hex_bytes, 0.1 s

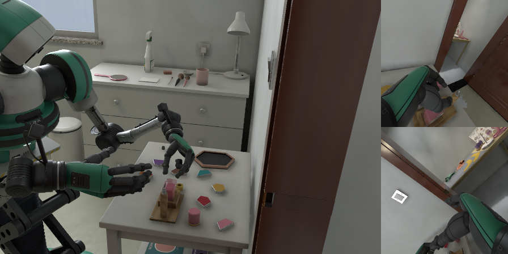R -127 407 719, 59 8 80, 80 5 -59, 96, tips 15 -12 123, 21 106 124, 4 106 125, -13 107 122, -28 104 102. L -32 578 952, -35 57 -74, -90 1 44, 15, tips 15 -26 124, 15 -67 126, 6 -44 74, -10 -40 66, -21 -39 60. Camera 708, 2 41 91, 100 -4 0

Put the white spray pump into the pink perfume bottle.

8008007FF80080080000080080080080080080080080080080080080080080080081E7F589D800800800D9B800800800800800800800800800800800800800800800
